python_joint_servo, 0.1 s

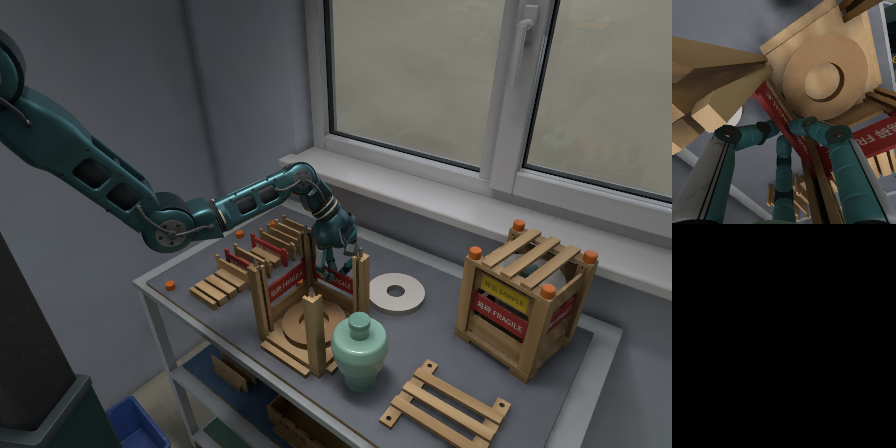R joints 51 24 76 -25 -70 -139, 353 -409 143, 0 1 -100, 1 100 1, 11, tips 0 -14 151, 14 8 151, -10 6 150. Torso joints 823. Base. Camera -436 -560 775, 83 15 -53, 16 -99 -4
arm.servo_j([0.896, 0.425, 1.332, -0.438, -1.224, -2.417])
arm.gripper.move(0.011)
arm.move_thumb(0.000, -0.014, 0.151)
arm.move_index(0.014, 0.008, 0.151)
arm.move_middle(-0.010, 0.006, 0.150)
torso.move(0.823)
base.move(0.000, 0.000, 0.000)

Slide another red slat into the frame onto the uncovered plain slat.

arm.servo_j([0.896, 0.424, 1.336, -0.438, -1.224, -2.418])
arm.gripper.move(0.029)
arm.move_thumb(0.000, -0.023, 0.153)
arm.move_index(0.018, 0.011, 0.153)
arm.move_middle(-0.020, 0.011, 0.153)
